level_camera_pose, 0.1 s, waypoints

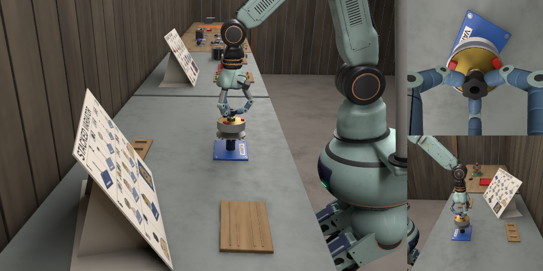R 87 382 1151, 1 100 1, -99 1 11, 28, tips 0 -23 132, 20 10 132, -19 11 132. Base. Camera 512, 0 37 93, 100 0 0
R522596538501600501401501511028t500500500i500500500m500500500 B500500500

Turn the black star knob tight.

R522595538501600500430500572013t500504498i493498497m507496496 B500499500
